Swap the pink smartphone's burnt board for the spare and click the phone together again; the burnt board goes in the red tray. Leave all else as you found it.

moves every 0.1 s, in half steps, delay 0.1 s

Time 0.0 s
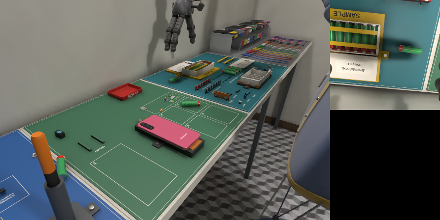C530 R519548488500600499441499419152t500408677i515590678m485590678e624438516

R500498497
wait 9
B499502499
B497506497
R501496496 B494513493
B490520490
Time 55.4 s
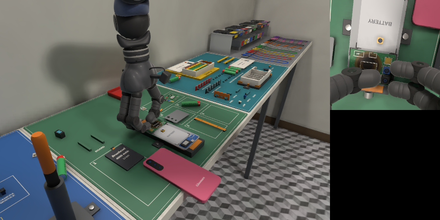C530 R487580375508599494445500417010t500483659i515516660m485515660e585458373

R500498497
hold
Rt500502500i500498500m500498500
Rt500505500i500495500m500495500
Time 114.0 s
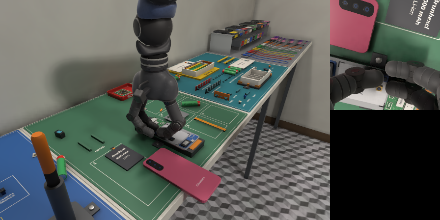C530 R494581366500600500411500545001t500487659i515510659m485512661e597462380

R496486499
R492482504
R481486513500502500500
R470492520
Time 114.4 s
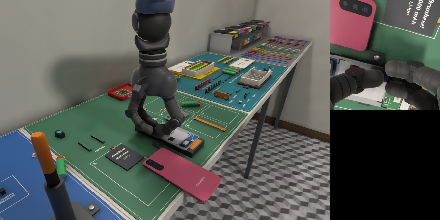C530 R493578367500600500411500545001t500487659i515510659m485512661e597461379

R468498523500504500500e477504496
R473502519
R484504510
R493506502502500501500
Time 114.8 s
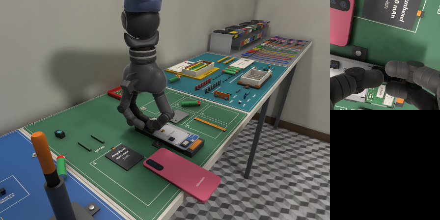C530 R487578372500600499412501547001t500487659i515510659m485512661e593461378

hold
hold
hold
R498500499
R500502500
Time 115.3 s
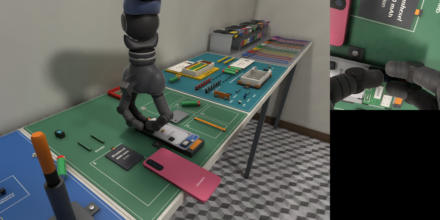C530 R487579372500600500412500547001t500487659i515510659m485512661e592462378

R501504498
hold
R500500497
hold
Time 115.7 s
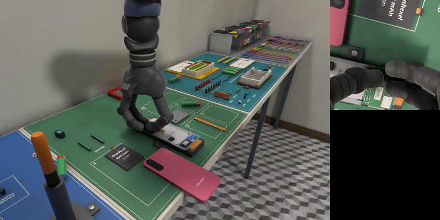C530 R487580372500600500412500547001t500487659i515510659m485512661e592463379

hold
Rt500501499m500498499
Rt500499500m500499500
Rt500498500i500502500m500502500
Rt500497500i500503500m500503500
Rt500498500i500503500
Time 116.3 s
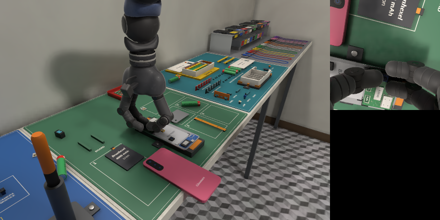C530 R487580372500600500412500547003t500485659i515510659m485512661e592463379

Ri500503501
hold
Ri500502501m500500499
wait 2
R500492497
R500486497t500499500i500501500m500501500
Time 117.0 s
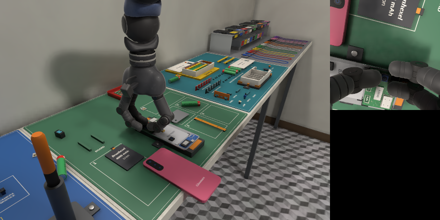C530 R487580372500600500412500547008t500484659i515514660m485514660e592463379

R500482497500498500500
R502482494500492500500
R508488491500480500500
R515494489497466500500e515490497
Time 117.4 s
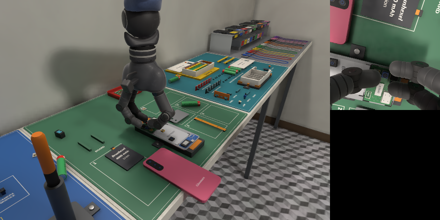C530 R488577372500600500411500545009t500483659i515515660m485515660e593461378

R521498484496450502500e521488497
R527498481496438502500e524486497
R531496476496432499500e522484495
R531498476494428498500e516484493
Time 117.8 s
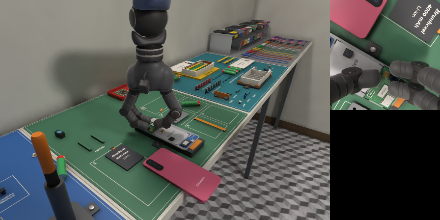C530 R492577369499600498401499512009t500483659i515515660m485515660e597458377

R531498476494426498500e515482492
R532498477494426498500e512480489
R531496476494428498500e509478486
R531498479495430496500e503476484
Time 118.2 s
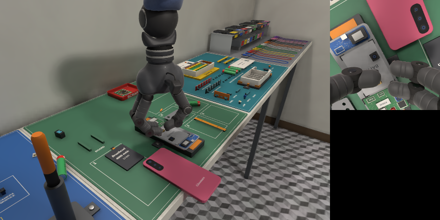C530 R499577364502600495409500459009t500483659i515515660m485515660e601453375

R527498481497438497500e500478484
R520498483497448497500
R514498486498464496500
R508500491500480497500
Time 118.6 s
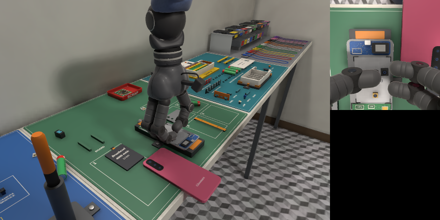C530 R505577360506600494437499423009t500483659i515515660m485515660e602448371

R502500494500490500500
hold
hold
hold
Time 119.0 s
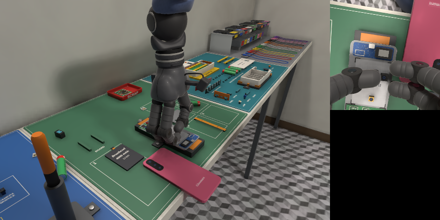C530 R506577360507600495445500416009t500483659i515515660m485515660e601447370

R500504497
R501510498
R500514500
R498512499
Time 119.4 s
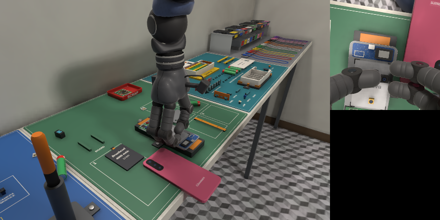C530 R506579360508600494445500417009t500483659i515515660m485515660e601448371

hold
R500500497501500498500
hold
hold
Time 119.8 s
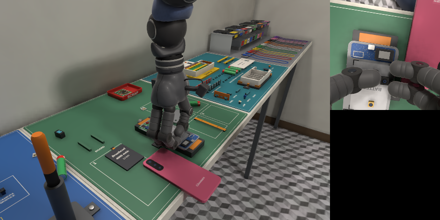C530 R506580360508600495445500417009t500483659i515515660m485515660e600449371

Rt500505500i500496500m500496500
Ri500495500m500495500
Rt500505500m500495500
Rt500499500i500495500m500500499
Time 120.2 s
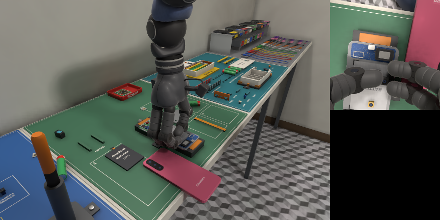C530 R506580360508600495445500417004t500486659i515512660m485513661e600449371

Rt500500499i500501500m500498499
Rt500502498i500500499m500497498
Rt500503498i500500499
hold
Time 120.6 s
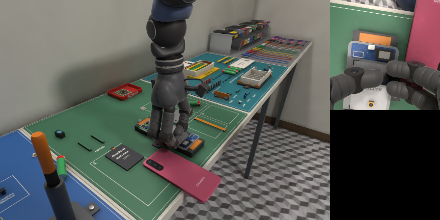C530 R506580360508600495445500417003t500486659i515510659m485513660e600449371

hold
R500494497
R498490499
R494484500
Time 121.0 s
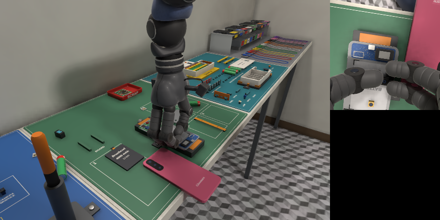C530 R506580360508600495445500417003t500486659i515510659m485513661e600449371

R488482505
R473488516
R457494529500498500500e464504493
R442498540500496500500e450506491
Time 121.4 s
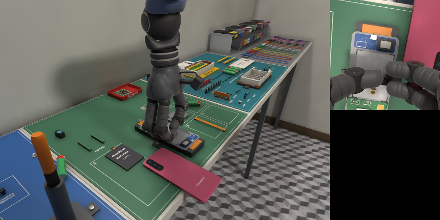C530 R502577363508600495445500416003t500486658i515510659m485513661e598448370

R434498547500496500500e440510491
R441498542
R453500534502498501500
R472504521
